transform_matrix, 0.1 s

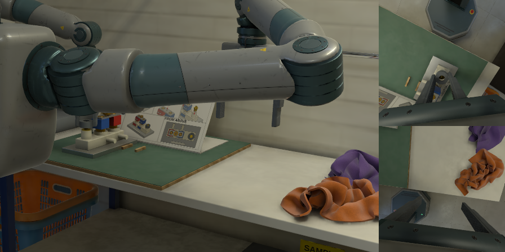R 417 -434 220, 0 0 -100, 0 -100 0, 128. L 526 133 106, 0 0 -100, -57 82 0, 39. Base. Camera -775 -967 495, 84 49 -23, 51 -86 4
right matrix: 1.000 -0.001 -0.002 0.417 -0.001 -1.000 0.001 -0.434 -0.002 -0.001 -1.000 0.220; gripper: 0.128
left matrix: -0.824 -0.567 -0.002 0.526 -0.567 0.824 0.003 0.133 0.001 0.003 -1.000 0.106; gripper: 0.039
base: 0.000 0.000 0.000

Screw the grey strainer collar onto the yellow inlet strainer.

right matrix: 1.000 -0.001 -0.001 0.417 -0.001 -1.000 -0.001 -0.434 -0.001 0.001 -1.000 0.220
left matrix: -0.777 -0.629 0.004 0.526 -0.629 0.777 -0.001 0.133 -0.003 -0.003 -1.000 0.100; gripper: 0.029
